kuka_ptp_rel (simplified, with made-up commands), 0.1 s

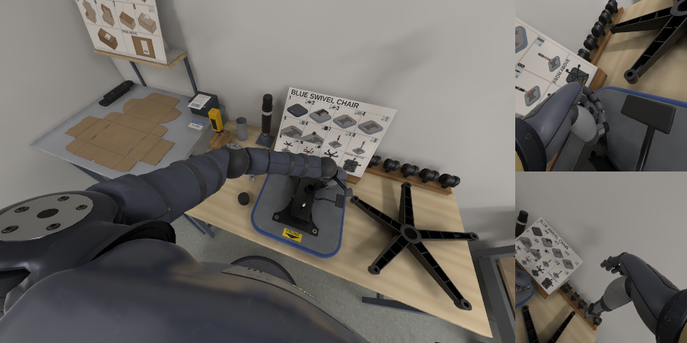R joints 62 86 -33 110 94 -61 5, 510 -386 534, 33 12 -94, 88 32 35, 94, tips 15 -8 124, 21 101 125, 4 101 125, -13 102 122, -27 99 105. L joints 58 -3 -91 57 40 -40 37, 567 -150 68, 0 -1 -100, -77 64 -1, 0, tips 19 -35 107, 19 -55 108, 7 -44 69, -10 -41 61, -21 -40 55. Torso joints 730. Base. Head 21 57. Camera 116 25 729, 51 20 -84, 36 -93 0

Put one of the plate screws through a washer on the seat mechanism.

R: GRIP(94.0)
L: PTP_REL {A1 -0.78, A2 -0.62, A3 0.70, A4 0.19, A5 -3.63, A6 -2.81, A7 5.15}
